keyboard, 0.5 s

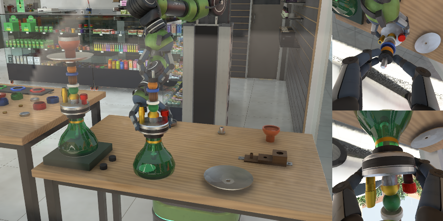R -47 401 1078, 25 62 -75, 95 0 32, 94, tips 0 -53 145, 12 58 146, -12 57 146. L -39 238 1080, -14 97 -17, 99 14 -2, 27, tips 0 20 144, 12 -22 145, -12 -25 147. Base. Camera 1277, 0 31 95, 100 0 0

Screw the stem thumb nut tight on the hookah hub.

R> x15 L> f1 w1 q8 x1
